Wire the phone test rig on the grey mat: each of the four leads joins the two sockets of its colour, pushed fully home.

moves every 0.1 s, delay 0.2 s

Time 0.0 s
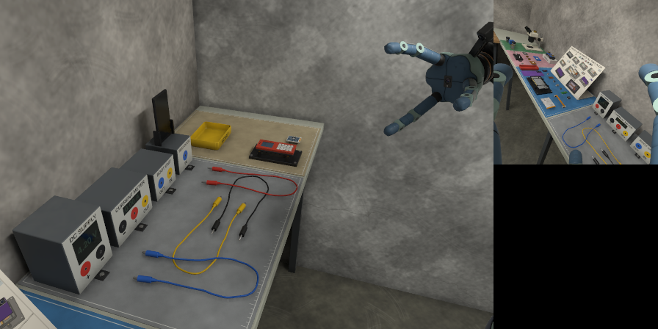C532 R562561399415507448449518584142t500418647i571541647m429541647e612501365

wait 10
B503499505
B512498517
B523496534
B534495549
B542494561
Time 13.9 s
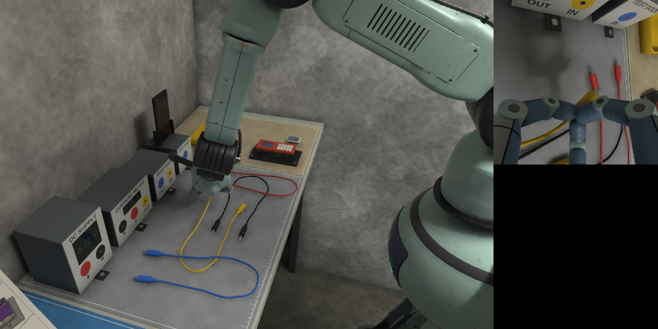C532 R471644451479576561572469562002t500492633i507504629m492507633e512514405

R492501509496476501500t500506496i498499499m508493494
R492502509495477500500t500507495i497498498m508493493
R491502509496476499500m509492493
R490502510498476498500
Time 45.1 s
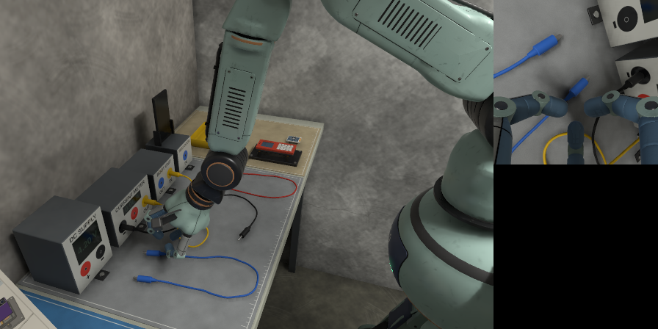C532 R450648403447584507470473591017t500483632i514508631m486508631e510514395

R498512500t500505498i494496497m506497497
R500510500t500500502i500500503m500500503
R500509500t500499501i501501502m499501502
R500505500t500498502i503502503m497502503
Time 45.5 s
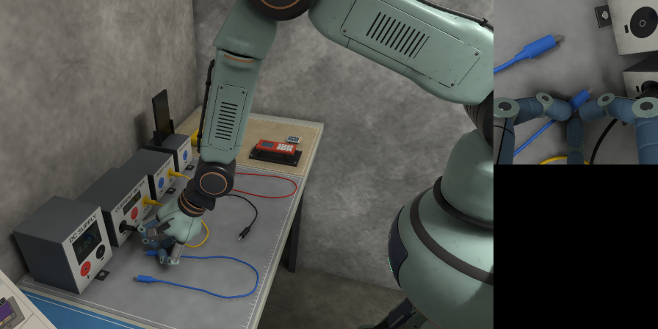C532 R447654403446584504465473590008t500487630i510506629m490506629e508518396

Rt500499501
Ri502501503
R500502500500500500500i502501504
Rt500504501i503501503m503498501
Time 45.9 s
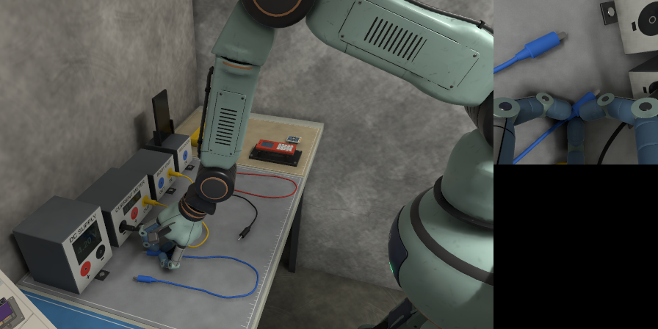C532 R447656403446584504465473590011t500486632i511507630m488507632e507520396

hold
Rt500505500i501500501m504497500
Rt500500499m505497500
Rt500501499i498499499m502499498
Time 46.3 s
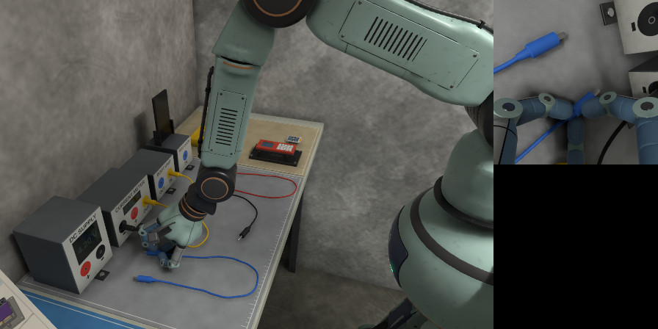C532 R447656403446584504465473590010t500489633i514508632m490506633e507520396

Rt500503497i494497497m505497496
Rt500504498i495497497
hold
hold
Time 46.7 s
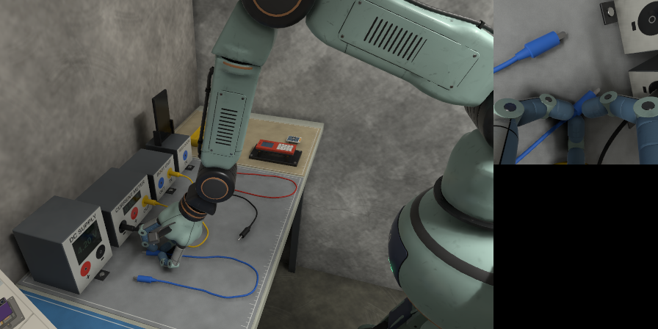C532 R447656403446584504465473590008t500489632i513507631m491506633e507520396

Ri498499500
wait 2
R500501500
R500499500
R500496500
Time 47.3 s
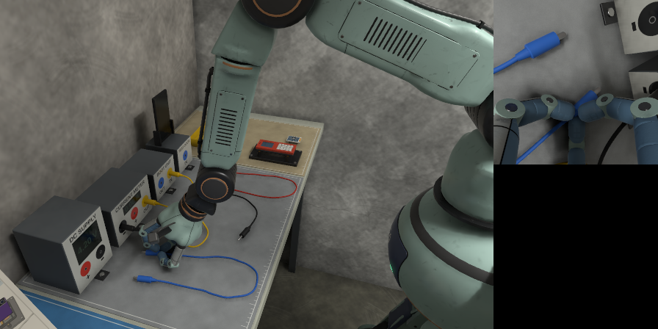C532 R447656403446584504465473590005t500490632i510506629m492506633e507520396

R500492500t500504498i498499500m505496496
R500489500
R500486500i497499499
R500485500t500505497
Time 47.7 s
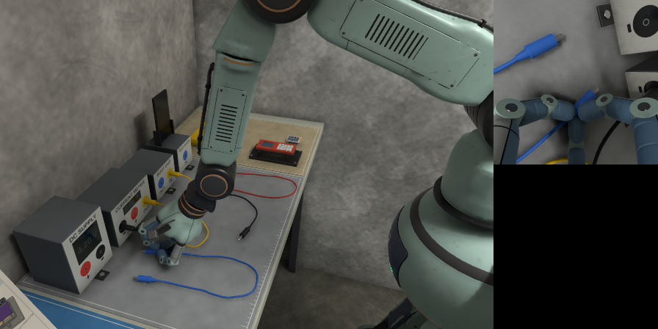C532 R447653403446584504465473590005t500490632i510505630m492506633e508518396

R500490500m506495495
hold
Rt500503498i501500501m505495496
Rt500504498i500499501
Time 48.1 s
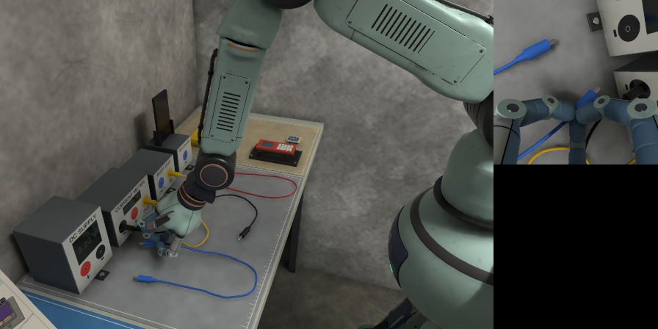C532 R447649403446584504465473590002t500491632i507505629m492507633e510514396

R501498502m506494495
R505488512500502501500i499499500
R510477524500505501500t500505497m506494495
R515477536500507500500
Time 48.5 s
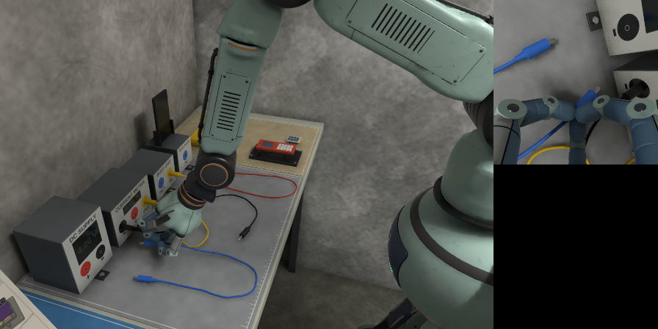C532 R448647405446584505466473590002t500491633i507504629m492507633e511512397

R519484544499508499500
R520492549499509499500
R518497552500510499500
R511503551500510500500
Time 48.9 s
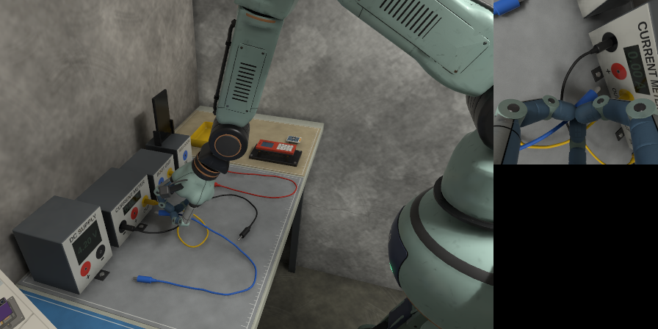C532 R455639420446584510475474593002t500492633i507504629m492507633e517506403

R504508551501509501500
R493513546502507502500
R484515537502504503500
R481513524501502503500t500506496i498499499m508493494
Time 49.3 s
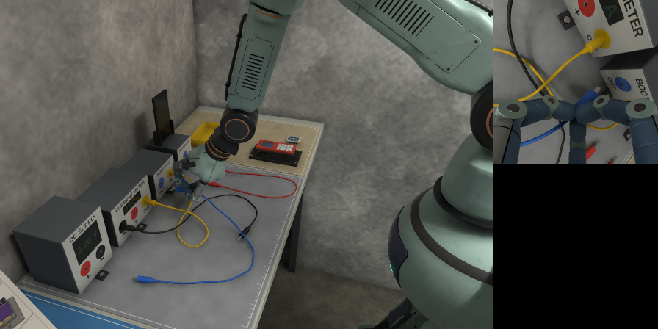C532 R459641443448583517488473596002t500492633i507504629m492507633e520507415

R483510513501501502500i497498499
R490505505i498499499
R496501501501500501500t500505497i499500500m506494495
hold
